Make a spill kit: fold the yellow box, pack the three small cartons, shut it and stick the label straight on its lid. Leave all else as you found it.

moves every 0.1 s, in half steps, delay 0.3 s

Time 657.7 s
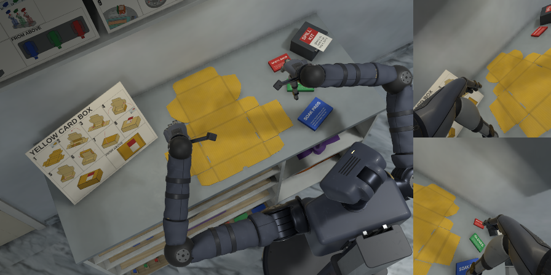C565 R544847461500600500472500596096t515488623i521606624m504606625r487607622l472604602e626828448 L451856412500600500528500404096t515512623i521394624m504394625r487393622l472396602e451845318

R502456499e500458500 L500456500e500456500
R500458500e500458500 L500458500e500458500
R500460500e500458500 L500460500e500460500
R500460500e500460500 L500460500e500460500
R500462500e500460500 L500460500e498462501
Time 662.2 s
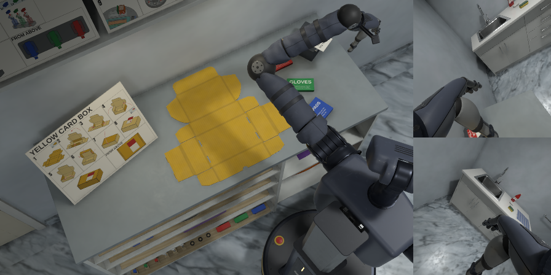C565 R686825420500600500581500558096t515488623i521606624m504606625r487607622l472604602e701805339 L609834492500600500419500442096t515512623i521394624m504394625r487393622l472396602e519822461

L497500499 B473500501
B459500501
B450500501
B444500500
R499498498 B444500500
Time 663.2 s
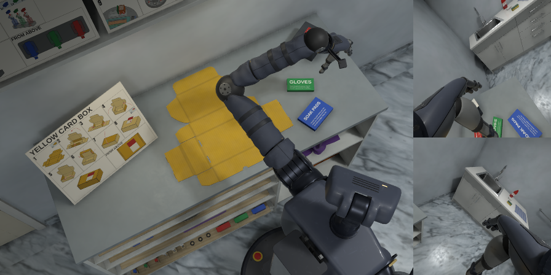C565 R656825398500600500582500557096t515488623i521606624m504606625r487607622l472604602e673805318 L580834471500600500418500443096t515512623i521394624m504394625r487393622l472396602e493823443

B501500510
B501500518
B500500526
B500500533
R496498501 L496500500 B500500539
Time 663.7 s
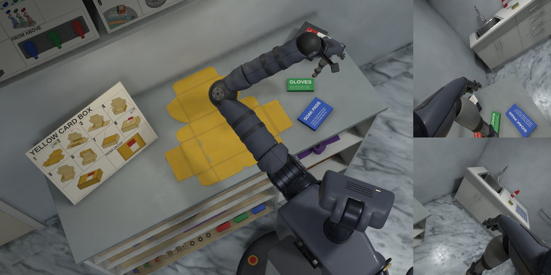C565 R653826398500600500581500559096t515488623i521606624m504606625r487607622l472604602e667805315 L575835469500600500419500441096t515512623i521394624m504394625r487393622l472396602e486823439

B500500545
L501500502 B500500552
R497500499 B500500558
L495498498 B500500563
B500500567
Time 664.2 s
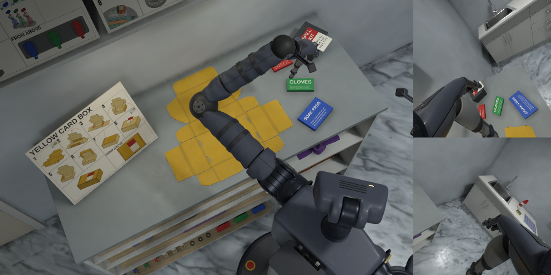C565 R639825412500600500572500570096t515488623i521606624m504606625r487607622l472604602e667805330 L552835470500600500428500430096t515512623i521394624m504394625r487393622l472396602e471824429

B500500571
B500500575
R500500500 B500500578
B500500580
B500500582
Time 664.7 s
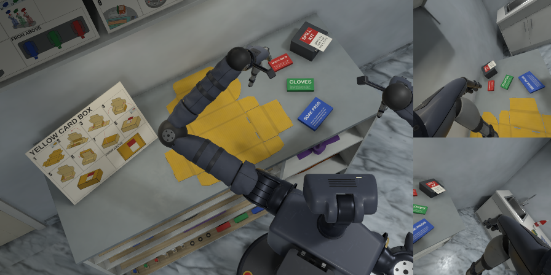C565 R613825430500600500552500586096t515488623i521606624m504606625r487607622l472604602e660805357 L514835465500600500448500415096t515512623i521394624m504394625r487393622l472396602e446824406

L499500498 B500500583
B500500584
B500500584
B500500583
B500500581
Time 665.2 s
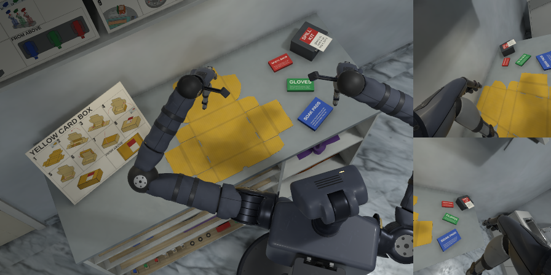C565 R575825443500600500523500597096t515488623i521606624m504606625r487607622l472604602e643805388 L470835446500600500477500403096t515512623i521394624m504394625r487393622l472396602e425824370

B500500578
B500500575
B500500572
B500500568
B500500563
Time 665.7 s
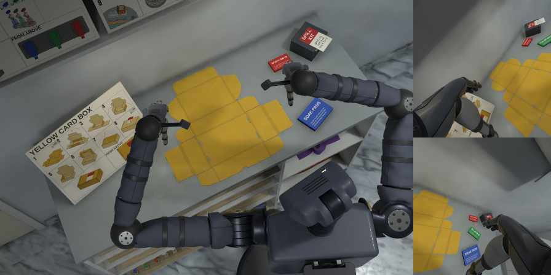C565 R536825444500600500493500600096t515488623i521606624m504606625r487607622l472604602e617805412 L435835415500600500507500400096t515512623i521394624m504394625r487393622l472396602e415825328

B500500558
L503498501 B500500552
B500500546
L503500501 B500500539
R503500501 L501500502 B500500533
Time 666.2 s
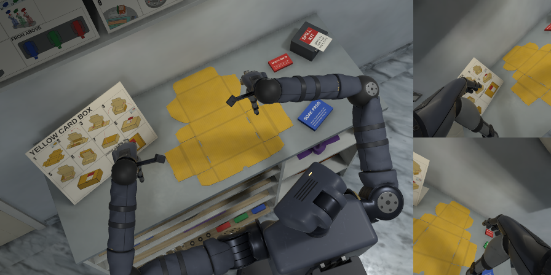C565 R506825436500600500469500595096t515488623i521606624m504606625r487607622l472604602e591805425 L415835384500600500531500405096t515512623i521394624m504394625r487393622l472396602e417825293

L501500502 B500500526
R503500501 B500500519
B500500511
R503500503 L503498503
hold
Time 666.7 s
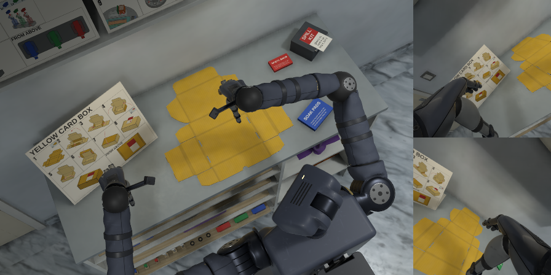C565 R491825429500600500457500590096t515488623i521606624m504606625r487607622l472604602e576805430 L408835366500600500543500410096t515512623i521394624m504394625r487393622l472396602e422824274

R503500501
L500500500
hold
hold
hold
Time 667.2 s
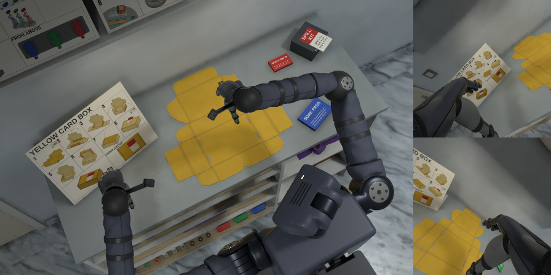C565 R491825429500600500456500590096t515488623i521606624m504606625r487607622l472604602e574805430 L408834364500600500544500410096t515512623i521394624m504394625r487393622l472396602e423823271

hold
hold
R497502499498498501500
R494506496494496502500
R491510493491494505500e506506504
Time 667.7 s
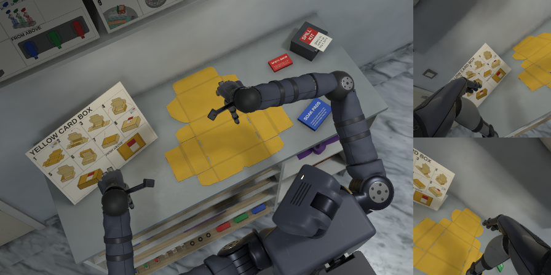C565 R491825429500600500456500590096t515488623i521606624m504606625r487607622l472604602e574805430 L408835364500600500544500410096t515512623i521394624m504394625r487393622l472396602e423823271

R488512490488492507500e510504505
R485512484484488508500e508508505
R482514481481486512500e507514508
R479514478477486513500e512516510
R476514475472484517500e511518511
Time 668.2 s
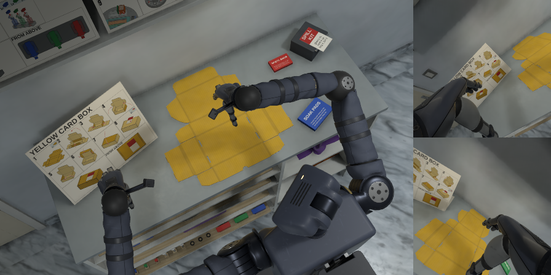C565 R488828426496600492451505587096t515488623i521606624m504606625r487607622l472604602e575806431 L408835364500600500544500410096t515512623i521394624m504394625r487393622l472396602e423823271

R474512471469484520500e515520511
R473506468466484524500e515522511
R472500466463484527500e518524513
R472492466460486530500e520526514
R473482469456488532500e520530514
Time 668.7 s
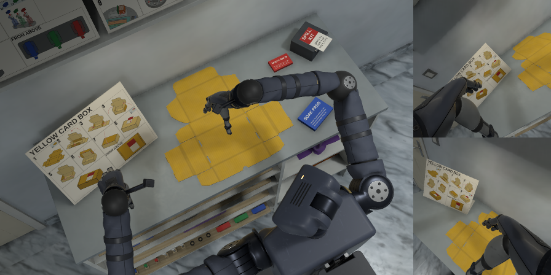C565 R481831418484593467437517576096t515488623i521606624m504606625r487607622l472604602e578810434 L408835364500600500544500410096t515512623i521394624m504394625r487393622l472396602e423823271

R473472474452490536500e522532513
R474460482449496541500e522534513
R479450495448500543500e528534513
R485442510446506544500e526536512
R488436530442512545500e530538510
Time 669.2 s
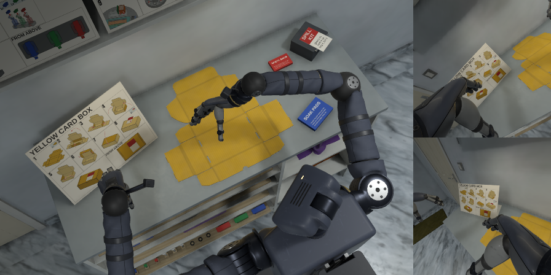C565 R472825408466564431423523559096t515488623i521606624m504606625r487607622l472604602e582817437 L407835364500600500544500410096t515512623i521394624m504394625r487393622l472396602e423823271

R492430552441518546500e527538509
R498432574438524545500e531538508
R506436588431528543500e528540506
R512442594419528540500e521544505
R515448595402524535500
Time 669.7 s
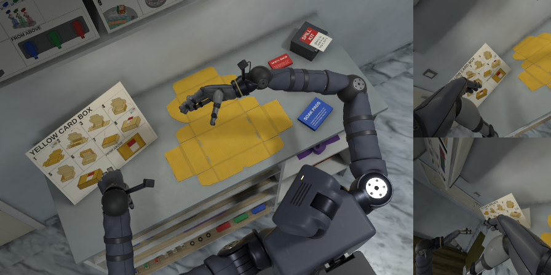C565 R468806416443503418420519556096t515488623i521606624m504606625r487607622l472604602e590827440 L408834364500600500544500410096t515512623i521394624m504394625r487393622l472396602e423823271

R517460594384518533500
R516480588369508533500
R516510586358500533500
R515542584352496533500e474558495
R514576576352498533500e476558492
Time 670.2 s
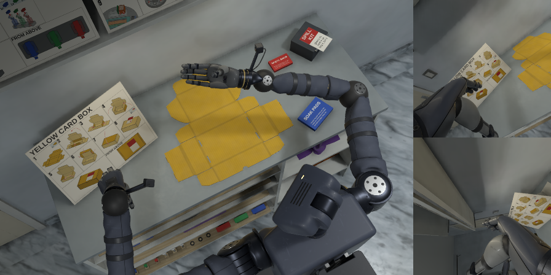C565 R471789443441426467422542546096t515488623i521606624m504606625r487607622l472604602e594839441 L408835364500600500544500410096t515512623i521394624m504394625r487393622l472396602e423823271

R515606563355500530500e477558490
R516632543356502527500e482558487
R521650528359508524500e486556486
R530656516369514520500e499554485
R544652515379520518500e515544488
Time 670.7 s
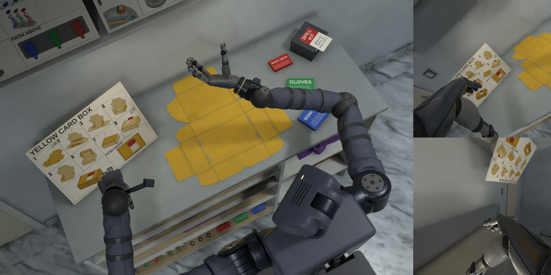C565 R476809467463444574408535481096t515488623i521606624m504606625r487607622l472604602e588854439 L408835364500600500544500410096t515512623i521394624m504394625r487393622l472396602e423823271

R558642518389526519500e531536490
R568632521399532517500e540530491
R575622523408538516500e546524491
R579608521416540515500e550520492
R579594517424542514500e552516491
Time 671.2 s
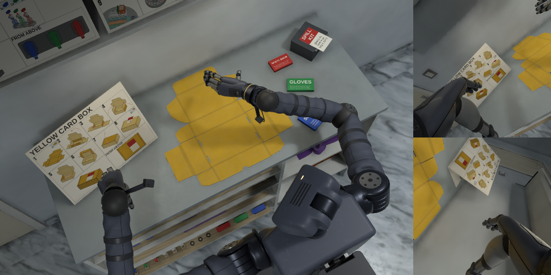C565 R488854473480544588402489483096t515488623i521606624m504606625r487607622l472604602e591867436 L407835364500600500544500410096t515512623i521394624m504394625r487393622l472396602e423823271

R576582509430544514500e550512490
R571572507437544513500e550508490
R567564502444542511500e545508489
R562552500450538508500e541506489
R557544498454536509500e537504490
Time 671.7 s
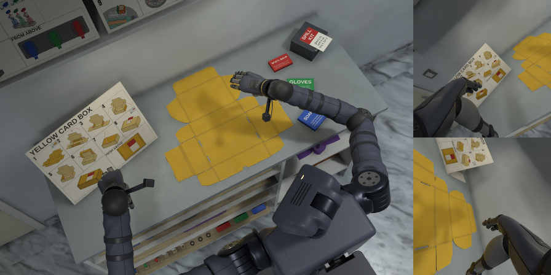C565 R510882475495592539408481534096t515488623i521606624m504606625r487607622l472604602e605873433 L408834364500600500544500410096t515512623i521394624m504394625r487393622l472396602e423823271

R550538496460534507500e531504490
R544530496465530505500e527502492
R537524497472526504500e525498493
R533520496475522503500
R524514495481518501500
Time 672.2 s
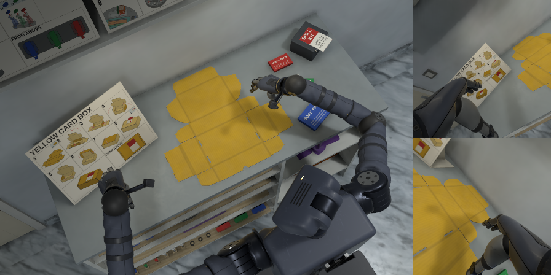C565 R525896473494600498428497569096t515488623i521606624m504606625r487607622l472604602e616875430 L408834364500600500544500410096t515512623i521394624m504394625r487393622l472396602e423823271

R518510497485514501500
R513506499492508501500
R506504500496504500500
hold
hold
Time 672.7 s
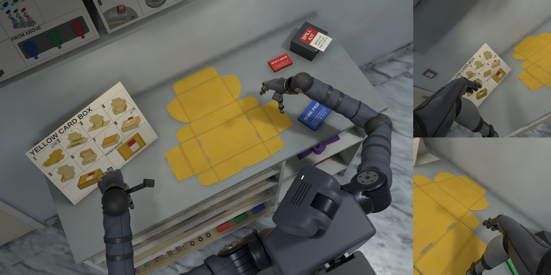C565 R532900472489597480441510580096t515488623i521606624m504606625r487607622l472604602e621875428 L408835364500600500544500410096t515512623i521394624m504394625r487393622l472396602e423823271

hold
L500502500
L496508501501498497500
L488520507502498495500
L479538512503496492500
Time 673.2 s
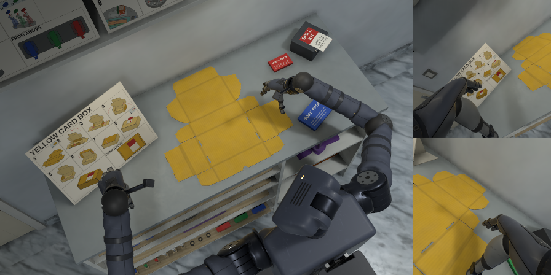C565 R533900472489597479442511581096t515488623i521606624m504606625r487607622l472604602e621875428 L408835364500600500544500410096t515512623i521394624m504394625r487393622l472396602e423823271

L471556520504494488500e485552516
L471574530505494485500
L478590543504494483500e482576532
L487600556502496482500e484578542
R500500500 L501608570501500485500e486582559
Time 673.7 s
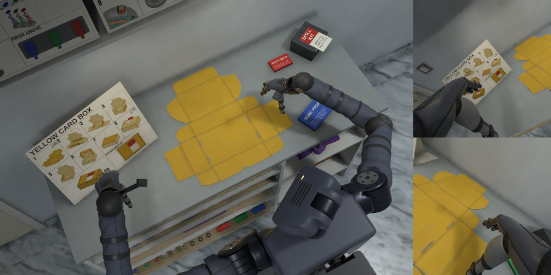C565 R532900472489597479442511581096t515488623i521606624m504606625r487607622l472604602e621875428 L403844368508600503548499412096t515512623i521394624m504394625r487393622l472396602e420832274

L521612588501504487500e490590574
L538610599499506487500e495582583
L555602605498510490500e502574589
L570592606498512494500e507560591
L582578603497514499500e512550592
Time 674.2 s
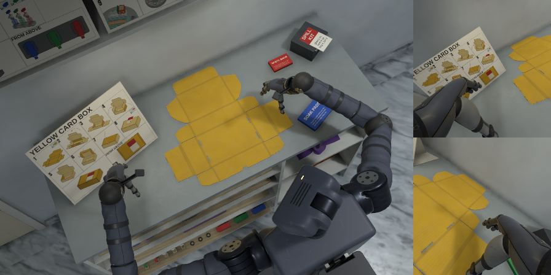C565 R532900472490597480442511581096t515488623i521606624m504606625r487607622l472604602e621875428 L404873387523597504547493412096t515512623i521394624m504394625r487393622l472396602e416854288

L586562596499516503500e515540591
L583550584500516504500e518530581
L575536568500514504500e517520568
L562526551500510504500e516514554
L544516537501508504500e512510536
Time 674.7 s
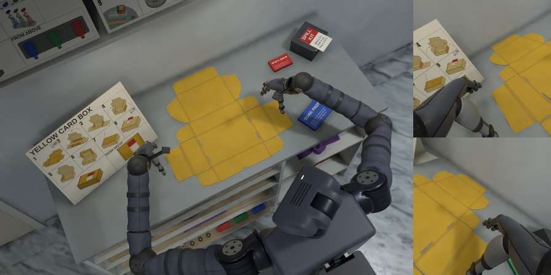C565 R532900472490597479442511581096t515488623i521606624m504606625r487607622l472604602e621875428 L424895414526596498534489407096t515512623i521394624m504394625r487393622l472396602e418870314

L524508519
L508502505501502502500
hold
hold
hold
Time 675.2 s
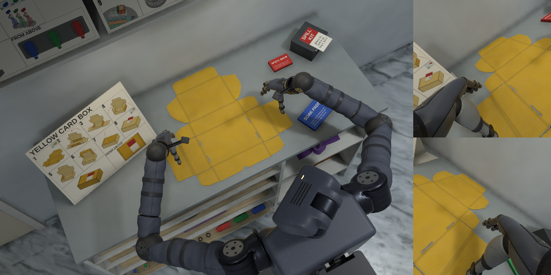C565 R532900472490597479442511581096t515488623i521606624m504606625r487607622l472604602e621875428 L437900425523597496528489404096t515512623i521394624m504394625r487393622l472396602e422874327

Lm500502500
Li498500500m500519499r500511501l500502501
Li496500500m500544485r500542494l502524507
Li495500500m502555462r502563467l506554496
Lm502540457r503550448l507561468
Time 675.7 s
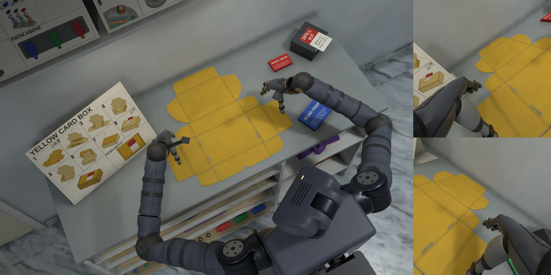C565 R532900472489597479442511581096t515488623i521606624m504606625r487607622l472604602e621875428 L436900425523597496527490404096t515512623i521394624m504395625r487394622l472396602e422874327

Li498500500m502517470l505538455
Lm501504487l501511465
Lm500501494l500500486
Lm500500495r500499495l501500495
Rm500498500 Ll501499497
